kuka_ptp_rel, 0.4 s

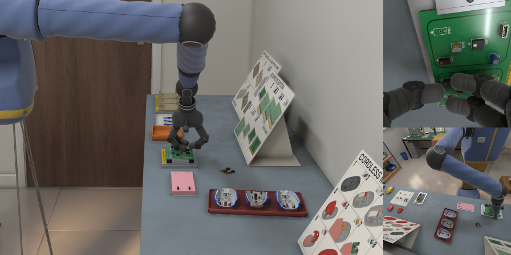R joints 91 17 -115 103 -45 -8 9, 702 131 816, 9 33 -94, -96 29 1, 3, tips 0 -14 159, 15 13 161, -15 9 159. Torso joints 738. Base. Camera 327 -2058 1554, 17 94 -29, 99 -17 2

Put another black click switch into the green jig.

PTP_REL {A1 -0.05, A2 0.00, A3 0.01, A4 -0.06, A5 0.01, A6 0.01, A7 -0.06}
GRIP(0.0)
SET_torso({t1 -1.2})
